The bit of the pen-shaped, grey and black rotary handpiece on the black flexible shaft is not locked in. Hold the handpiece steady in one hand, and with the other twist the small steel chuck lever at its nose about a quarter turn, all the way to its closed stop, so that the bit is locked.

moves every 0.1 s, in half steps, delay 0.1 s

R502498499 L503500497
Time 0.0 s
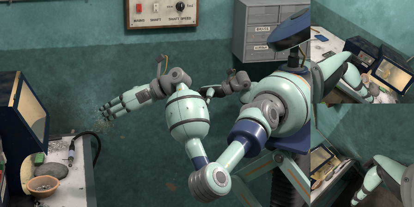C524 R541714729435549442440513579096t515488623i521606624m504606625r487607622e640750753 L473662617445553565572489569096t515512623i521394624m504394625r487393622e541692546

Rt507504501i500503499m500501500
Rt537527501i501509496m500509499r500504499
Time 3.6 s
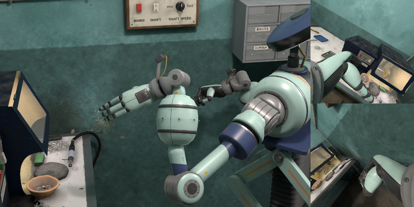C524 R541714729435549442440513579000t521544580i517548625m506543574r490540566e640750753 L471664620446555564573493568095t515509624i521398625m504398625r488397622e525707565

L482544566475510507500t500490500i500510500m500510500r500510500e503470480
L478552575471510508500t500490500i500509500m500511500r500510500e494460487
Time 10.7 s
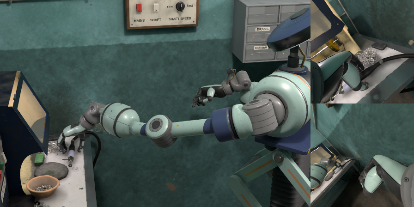C524 R542714729435549442440513579000t521544580i517548625m506543574r490540566e640750753 L417752708492599507600508499041t515481624i521425625m504425626r488424622e510702647

L510500493t500495500i500505500m500505500r500505500
L510502493m500505500r500505500
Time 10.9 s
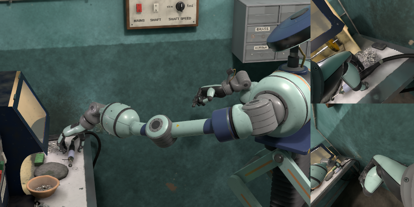C524 R542714729435549442440513579000t521544580i517548625m506543574r490540566e640750753 L417752707492599507600508499038t515480624i521427625m504428625r488426622e510702647

L510504493t500496500i500505500m500505500r500505500
Lt500496500i500504500m500505500r500505500
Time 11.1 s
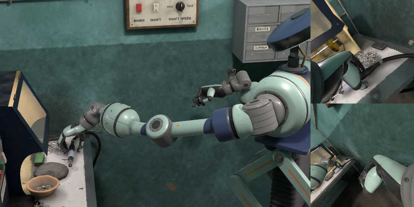C524 R542714729435549442439513579000t521544580i517548625m506543574r490540566e640750753 L417752708492599507600508499033t515478624i521430625m504431625r488430622e510702647

Lt500496500i500505500m500505500r500505500
Lt500495500i500505500m500505500r500505500
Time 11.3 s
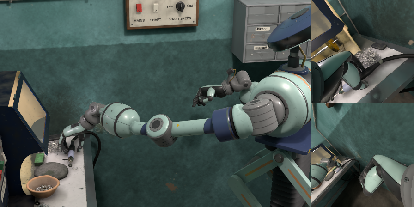C524 R542714729435549442439513579000t521544580i517548625m506543574r490540566e640750753 L417752708492599507600508499029t515477624i521433625m504435625r488433622e510702647

L510502493t500495500i500505500m500505500r500505500
L510500493t500494500i500505500m500505500r500505500
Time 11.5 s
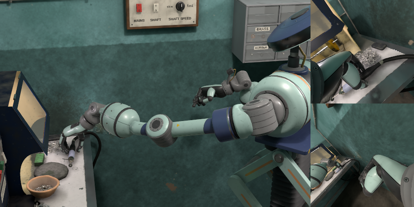C524 R542714729435549442439513579000t521544580i517548625m506543574r490540566e640750753 L417752708492599507600508499024t515476625i521435625m504437625r488436622e510702648

L510498493t500494500i500505500m500505500r500505500
Lt501494498i500503499m500501499r500505500
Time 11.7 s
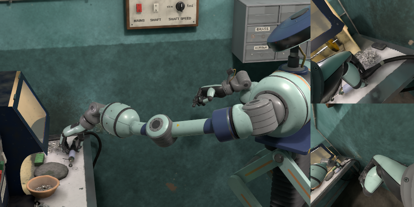C524 R542714729435549442440513579000t521544580i517548625m506543574r490540566e640750753 L417752708492599507600508499021t515474625i521437626m504439626r488439622e510702647

Lt501484495i500507497m500504497
Lt502475491i499512495m500506496r500504499
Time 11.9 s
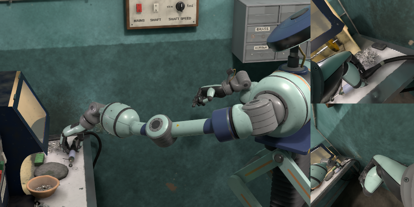C524 R542714729435549442440513579000t521544580i517548625m506543574r490540566e640750753 L417752708492599507600508499020t515474625i521438626m504440626r487441622e510702647

Lt502474491i499513495m500507497r500505498
Lt502474491i499514495m500507497
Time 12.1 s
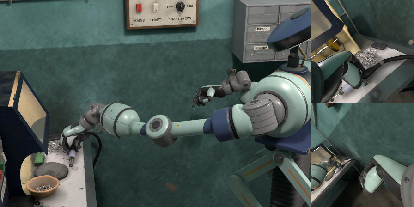C524 R542714729435549442440513579000t521544580i517548625m506543574r490540566e640750753 L417752708492599507600508499018t515472624i521439625m504440625r487441622e510702647

Lr501505498
hold
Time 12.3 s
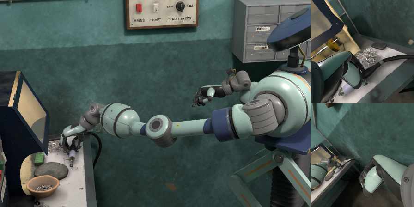C524 R542714729435549442440513579000t521544580i517548625m506543574r490540566e640750753 L417752708492599507600508499017t515472624i520439625m504440625r487442622e510702647

L510492493
L510488493
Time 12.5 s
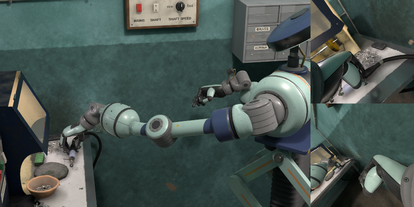C524 R542714729435549442440513579000t521544580i517548625m506543574r490540566e640750753 L417752708492599507600508499017t515472624i520438625m503440625r487442622e510702647

L511480495501500502500
L515470495500500506500
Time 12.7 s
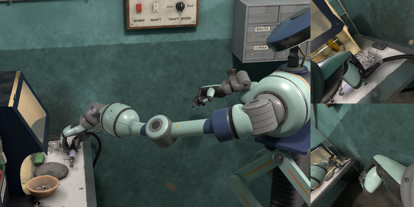C524 R541714729435549442440513579000t521544580i517548625m506543574r490540566e640750753 L417751707492599507600508499017t515472624i520439625m503440625r487442622e509702646

L526462497498500513500
L534456494495500520500
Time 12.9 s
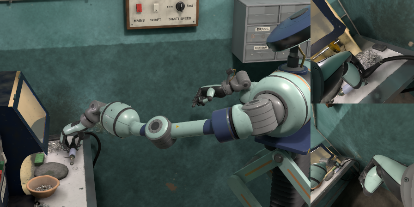C524 R541714729435549442440513579000t521544580i517548625m506543574r490540566e640750753 L417749708490599506599510499017t515472624i520438625m503440625r487442622e509703645

L544460495491498526500
L555470494488498529500t500475491
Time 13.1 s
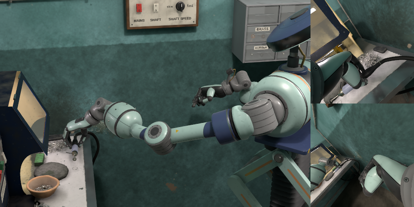C524 R541714729435549442439513579000t521544580i517548625m506543574r490540566e640750753 L421744707480598503598520499017t516472624i520438625m503440625r488442622e508708637

L561476495486498531500
L560480493484498532500
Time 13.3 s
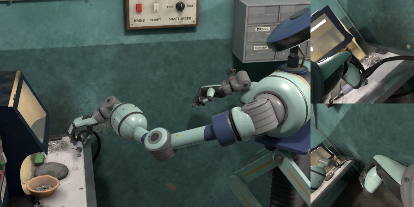C524 R542714729435549442439513579000t521544580i517548625m506543574r490540566e640750753 L427741706469595498595531498017t516472624i520438625m503440625r488442622e509711632

L558480491482498530500
L558482491482498530500e507512502
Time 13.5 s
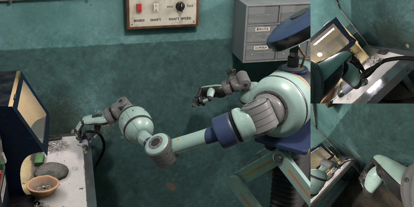C524 R542714729435549442439513579000t521544580i517548625m506543574r490540566e640750753 L433740706458590492591542496017t516472624i520438625m503440625r488442622e510714630

L553486491479502527500e505508503
L547494488475504522500e503506503
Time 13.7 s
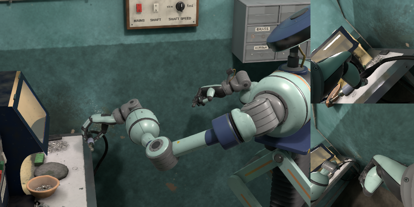C524 R542714729435549442439513579000t521544580i517548625m506543574r490540566e640750753 L439738705448584486585552493017t516472624i520438625m503440625r488442622e510715628

L537500485472506517500
L528502483469508513500
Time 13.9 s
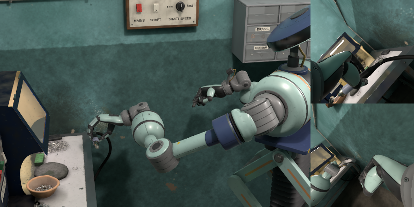C524 R542714729435549442440513579000t521544580i517548625m506543574r490540566e640750753 L443738703441578479581557486017t516472624i520438625m503440625r488442622e510715626

L527504484468508512500
R501498498 L528506483468510512500
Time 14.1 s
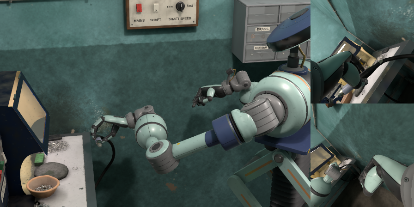C524 R541714729435549442439513579000t521544580i517548625m506543574r490540566e640750753 L446738701437572472578558476017t516472624i520438625m503440625r488442622e510716625

R488492487502498501500 L528504481468510512500t499475492m501506498
R467486472505496503500 L528504481468508512500
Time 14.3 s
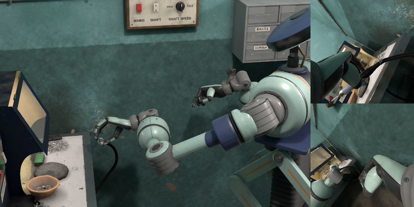C524 R541714729435549442439513579000t521544580i517548625m506543574r490540566e638750752 L449739699433565466574558465017t516472624i520438625m503440625r488442622e510716623

R446480458507492502500 L528506483468508512500
R430474446507490504500 L526508482468508512500
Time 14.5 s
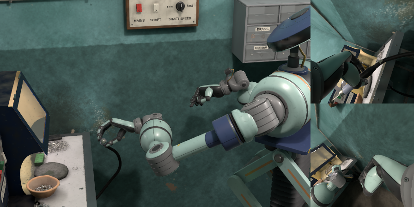C524 R536712725436550442438511577000t521544580i517548625m506543574r490540566e631749751 L451739697429558461570556456017t515472624i520439625m504440625r488442622e510716621

R421470438510490505500e415460508 L526508482468508512500e498496499
R421470436510488505500e422436540 L528506481468510512500
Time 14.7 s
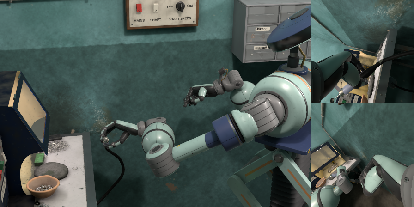C524 R528710718438550440434507575000t521544580i517548625m506543574r490540566e621745751 L454740695425550456566553447017t515472624i520439625m504440625r488442622e510715620

R420470442512486507500e427422551 L528506481466510512500
R418472449515484508500e431422541 L528508481466508512500
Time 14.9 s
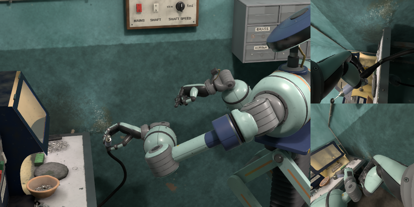C524 R519707712440552440431503572000t521544580i517548625m506543574r490540566e613737756 L457741693421541454561549438017t516472624i520439625m504440625r488442622e509715618

R422474460517480509500e441426534 L528508481468508512500
R427476471522476512500e455436524 L527508479468508512500
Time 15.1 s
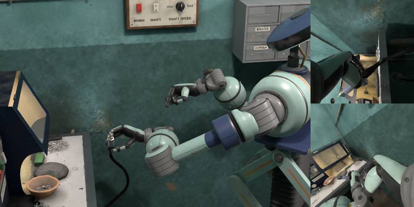C524 R510704706442554439426496567000t521544580i517548625m506543574r490540566e605729759 L459742692418531452557543430017t516472624i520439625m504440625r488442622e509715616

R434476480522474512500 L527506479468508512500t498475491r501505498
R439478485522472512500 L528506481468508512500
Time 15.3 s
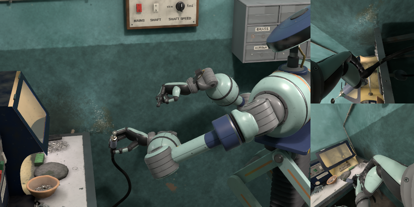C524 R501702703445557439420487559000t521544580i517548625m506543574r490540566e601723760 L462742689415522452553536423017t516472624i520438625m504440625r488442622e509714614

R439480485522474512500 L522506483474508510500
R440480486522474512500 L517504487481506506500
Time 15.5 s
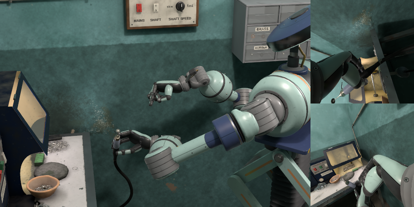C524 R495700702449560438415479549000t521544580i517548625m506543574r490540566e597718760 L465743687413513453549529418017t515472624i520439625m504440625r488442622e509714612

R439480485522474512500 L512502490485504505500
R439480485523474514500 L510500493489502505500
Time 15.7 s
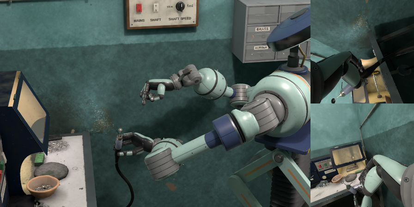C524 R488698700453563439412472538000t521544580i517548625m506543574r490540566e593712760 L466744686412508454547524415017t515472624i520438625m504440625r488442622e509714611

R441486482522474512500 L508498493493500504500
R440496480522474512500 L507500494492500502500
